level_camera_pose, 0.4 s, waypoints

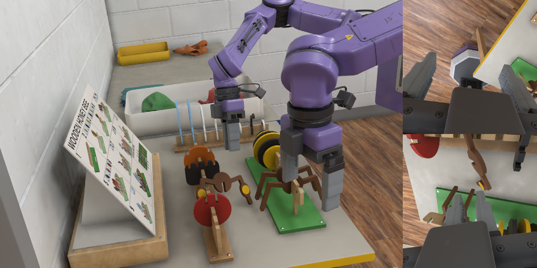R 32 511 1002, 0 95 -31, -34 29 89, 20. L 142 400 607, 0 100 0, -43 0 90, 94. Base. Camera 688, -4 42 90, 100 10 0
R508628500500595469466529589020 L536600402500600500457500590094 B500500500

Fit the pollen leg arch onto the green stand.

R498642504507579439445554564020
